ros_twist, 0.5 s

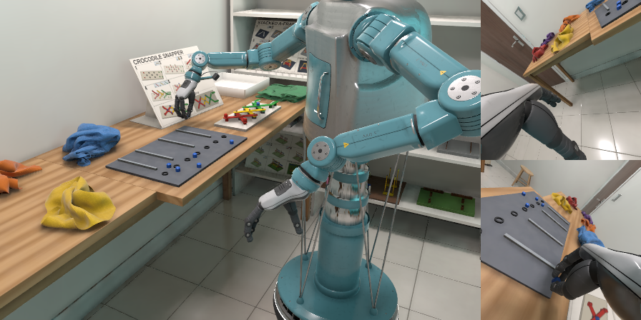R 528 -404 61, 0 0 -100, 72 69 0, 7, tips 15 36 124, 24 58 125, 6 59 125. L 348 400 27, 0 0 -100, -100 0 0, 96, tips 15 12 123, 21 -106 124, 4 -106 125. Base. Camera 540 1181 569, -13 -90 -41, -99 14 0

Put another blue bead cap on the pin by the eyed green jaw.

right_twist: {linear: {x: -0.136, y: -0.185, z: 0.034}, angular: {x: 0.00, y: 0.00, z: 0.00}}
right_gripper: {position: 0.000}
right_thumb: {thumb_x: 0.000, thumb_y: 0.000, thumb_z: 0.000}
right_index: {index_x: 0.000, index_y: 0.000, index_z: 0.000}
right_middle: {middle_x: 0.000, middle_y: 0.000, middle_z: 0.000}
left_twist: {linear: {x: 0.000, y: 0.000, z: 0.000}, angular: {x: 0.00, y: 0.00, z: 0.00}}
left_gripper: {position: 0.096}
left_thumb: {thumb_x: 0.000, thumb_y: 0.000, thumb_z: 0.000}
left_index: {index_x: 0.000, index_y: 0.000, index_z: 0.000}
left_middle: {middle_x: 0.000, middle_y: 0.000, middle_z: 0.000}
cmd_vel: {linear: {x: 0.000, y: 0.000}, angular: {z: 0.000}}
